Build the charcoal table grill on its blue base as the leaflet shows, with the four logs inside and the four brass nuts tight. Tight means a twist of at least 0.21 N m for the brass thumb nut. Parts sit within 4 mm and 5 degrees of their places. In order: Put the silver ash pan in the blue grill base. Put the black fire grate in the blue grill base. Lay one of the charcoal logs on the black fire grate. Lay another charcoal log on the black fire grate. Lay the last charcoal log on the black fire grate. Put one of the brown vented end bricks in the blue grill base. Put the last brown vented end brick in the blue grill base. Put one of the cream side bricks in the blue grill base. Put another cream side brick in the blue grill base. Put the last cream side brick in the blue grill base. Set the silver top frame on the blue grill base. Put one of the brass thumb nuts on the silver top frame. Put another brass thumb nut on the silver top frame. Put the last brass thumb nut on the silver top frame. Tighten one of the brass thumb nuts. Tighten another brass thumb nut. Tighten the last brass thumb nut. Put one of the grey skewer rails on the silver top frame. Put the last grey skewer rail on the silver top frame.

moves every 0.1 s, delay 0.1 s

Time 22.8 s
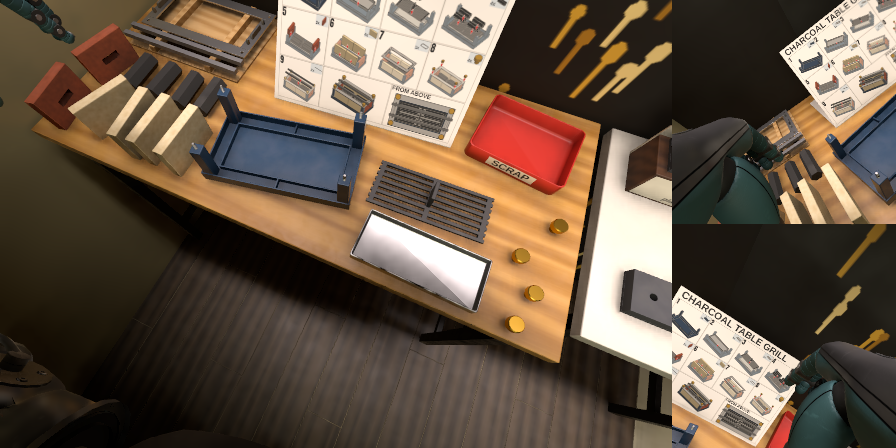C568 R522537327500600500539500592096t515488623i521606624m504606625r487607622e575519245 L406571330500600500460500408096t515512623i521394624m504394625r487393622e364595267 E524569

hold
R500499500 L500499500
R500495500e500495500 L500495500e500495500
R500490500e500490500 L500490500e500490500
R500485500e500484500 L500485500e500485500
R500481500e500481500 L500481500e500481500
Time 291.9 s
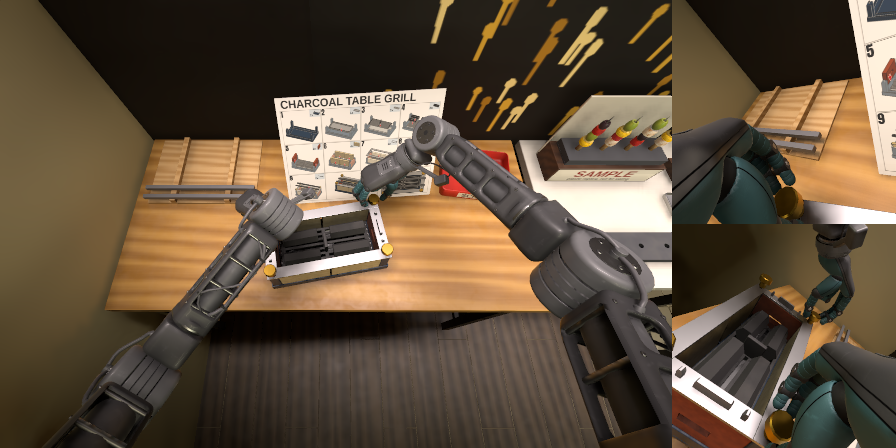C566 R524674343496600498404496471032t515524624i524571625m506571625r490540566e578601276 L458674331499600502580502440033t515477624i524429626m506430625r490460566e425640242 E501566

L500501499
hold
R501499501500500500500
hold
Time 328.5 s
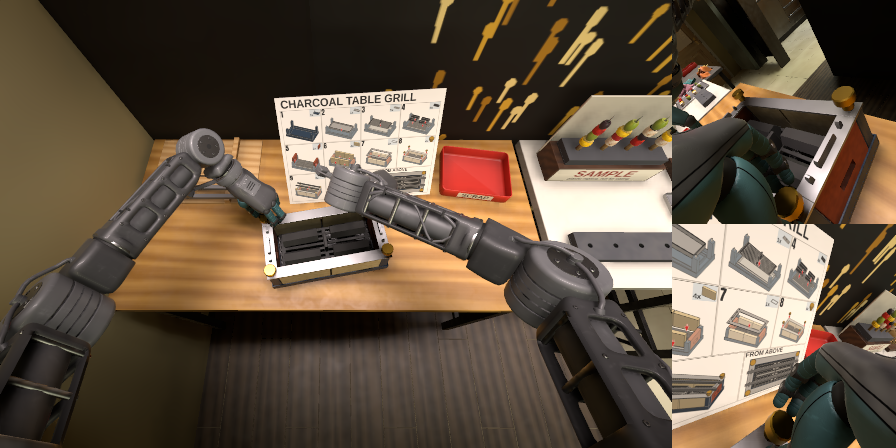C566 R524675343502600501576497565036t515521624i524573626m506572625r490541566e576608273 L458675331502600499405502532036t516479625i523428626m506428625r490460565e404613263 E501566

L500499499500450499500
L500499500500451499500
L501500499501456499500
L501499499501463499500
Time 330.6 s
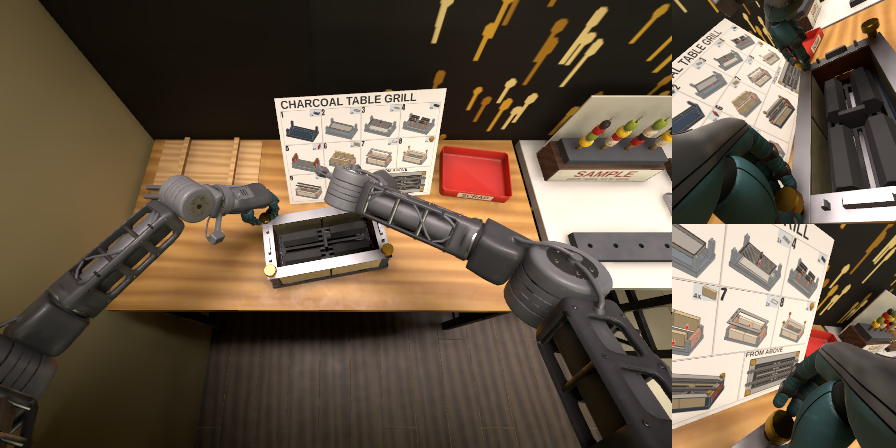C566 R524675343502600501576497565036t515521624i524573626m506572625r490541566e576608273 L458675330503600502417503445019t516470624i523436626m506437625r490460562e386617244 E501566

L501500500500512500500r500500497
L501500500500512500500
L501500500500512500500t499468486r500499497
L501500499500511500500
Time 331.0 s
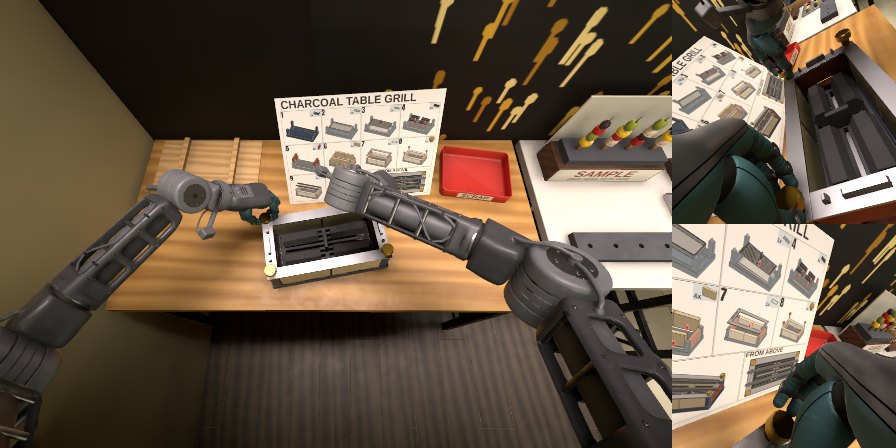C566 R524675343503600501576497565036t515521624i524573626m506572625r490541566e576608273 L458675330503600501409503459018t519470624i525436626m505437625r490460559e388617247 E501566

L501500499500511500500
L501500499500511500500t496468486m500512494r500499499
L501500499499509500500
L501500499499506500500
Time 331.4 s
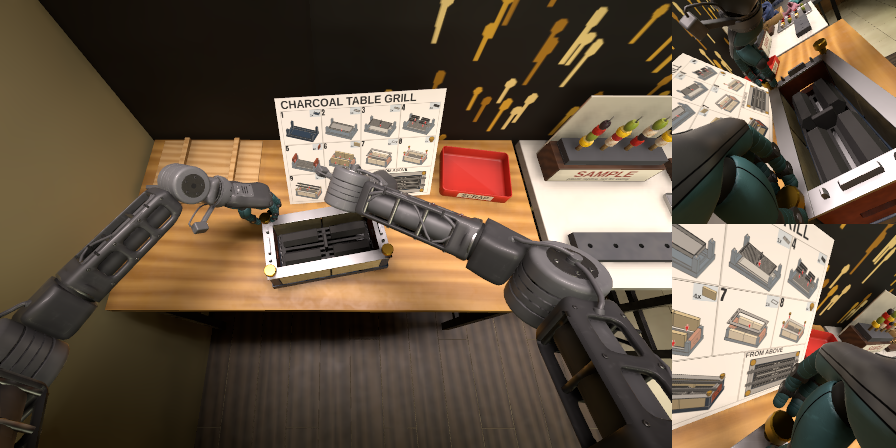C566 R524675343503600501576497565036t515521624i524573626m506572625r490541566e576608273 L458675330503600501404503473018t521469624i525436625m505438625r490458556e390617249 E501566

Lt494469486r499498499
hold
Lt492469486
Rt500499500i500501500m500501500 Lt497475491i496515495m501510496
R501494499 Lt497490497i499506498m501504498
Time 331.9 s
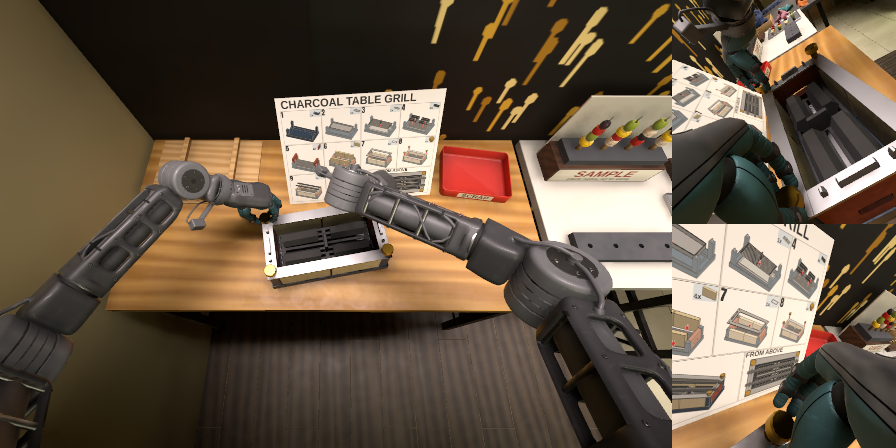C566 R524675343502600501576497565036t515521624i524573626m506573625r490541566e576608273 L458675330503600500403503476017t521469624i525436626m505438624r489456555e390617249 E501566

R501486496500498500500e509492503 Lt500501500i500499500m500499500
R503477485500491500500 Lt500503500i501497500m500497500
R507473471500484500500 Lt500504500i500495500m500495500
R509479458499477500500 L500494499500499500500t496509500i500491500m500490500r501502504
